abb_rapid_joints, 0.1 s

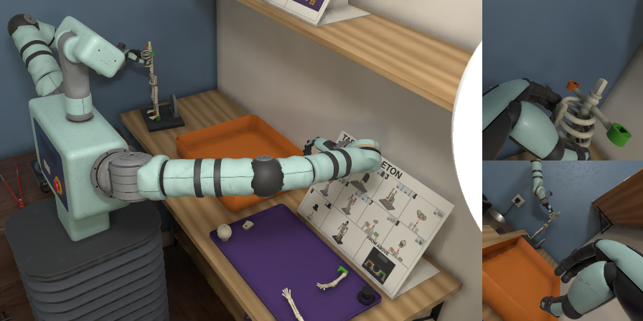R joints 87 64 -91 45 -40 109 48, 556 -300 263, 0 50 -87, 1 87 50, 30, tips 13 18 105, 18 61 105, 4 61 105. L joints 36 124 -63 120 -3 -39 -137, 456 550 281, 90 -26 -34, -28 -96 0, 56, tips 13 -6 104, 18 -74 105, 3 -76 105. Torso joints 293. Base. Camera -274 -1128 1059, 47 67 -57, 82 -57 2
T_ROB_R: MoveAbsJ [86.8,64.4,-90.6,45.5,-40.3,108.5,47.6], vmax, fine, tool0;
T_ROB_R: g_MoveTo 30.4;
T_ROB_R: Set_thumb [13.0,17.7,104.7];
T_ROB_R: Set_index [17.9,60.8,105.4];
T_ROB_R: Set_middle [3.9,60.6,105.4];
T_ROB_L: MoveAbsJ [35.9,123.8,-63.4,119.9,-2.8,-39.5,-137.5], vmax, fine, tool0;
T_ROB_L: g_MoveTo 56.2;
T_ROB_L: Set_thumb [12.6,-6.0,104.2];
T_ROB_L: Set_index [17.7,-74.1,105.5];
T_ROB_L: Set_middle [3.4,-75.6,105.3];
Set_torso [292.8];
Set_base [0.0,0.0,0.0];

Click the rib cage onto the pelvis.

T_ROB_R: MoveAbsJ [86.8,64.4,-90.6,45.6,-40.3,108.5,47.6], vmax, fine, tool0;
T_ROB_R: g_MoveTo 30.7;
T_ROB_R: Set_thumb [12.9,17.8,104.7];
T_ROB_R: Set_index [18.4,60.0,105.4];
T_ROB_R: Set_middle [3.9,60.5,105.3];
T_ROB_L: MoveAbsJ [33.8,120.9,-61.1,118.9,1.7,-43.8,-143.2], vmax, fine, tool0;
T_ROB_L: g_MoveTo 41.7;
T_ROB_L: Set_thumb [13.7,-26.8,101.6];
T_ROB_L: Set_index [16.9,-60.6,105.0];
T_ROB_L: Set_middle [3.4,-67.6,105.0];
